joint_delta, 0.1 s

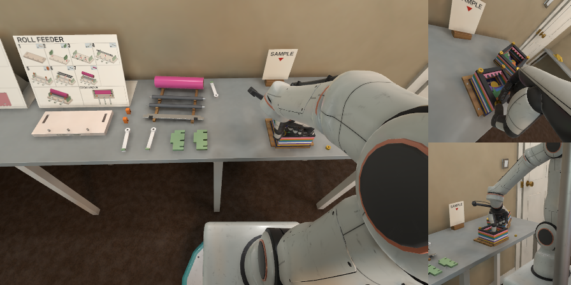R joints 2 -7 138 -65 43 82, 488 -109 862, 1 0 -100, 58 -81 1, 0, tips 24 51 154, 26 83 156, 9 62 102, -14 57 90, -30 56 82. Torso joints 417. Base. Head 0 54. Camera 13 156 1473, 58 0 -81, 0 -100 0

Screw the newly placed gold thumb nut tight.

R451567431494689621499t500502499i500497499m500500499r499501499l500501499 B500500500
